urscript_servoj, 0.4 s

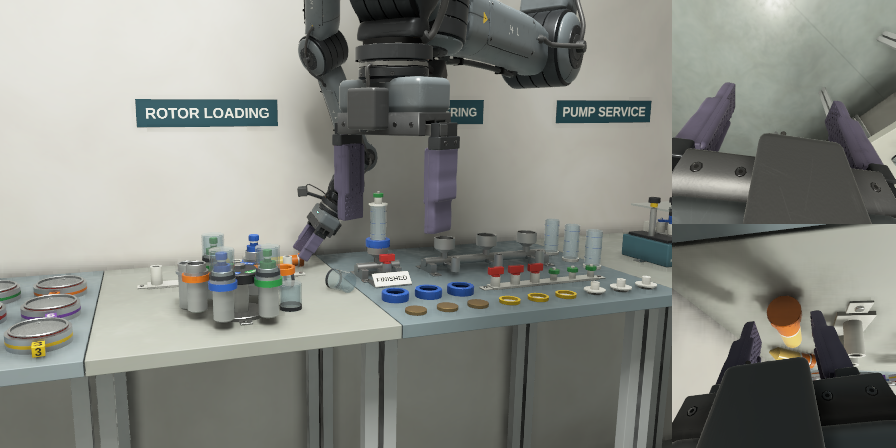R joints -31 33 -81 40 55 -22 -79, -112 -491 43, 40 -40 -82, 49 85 -17, 53. L joints 13 2 4 87 6 -100 -10, 505 295 301, 0 0 -100, 0 -100 0, 94. Torso joints 757. Base. Camera 957 655 394, -71 -68 -18, -69 72 0
servoj([-0.5374, 0.5818, -1.4206, 0.7015, 0.9683, -0.3782, -1.3763]) # right
rq_move(112) # right
servoj([0.2244, 0.0356, 0.0661, 1.5226, 0.1103, -1.7495, -0.1803]) # left
rq_move(0) # left
set_torso([0.757])
set_base([0.000, 0.000, 0.0000])

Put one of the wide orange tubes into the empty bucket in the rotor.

servoj([-0.5153, 0.5045, -1.4079, 0.5589, 0.9310, -0.3327, -1.3232]) # right
rq_move(183) # right
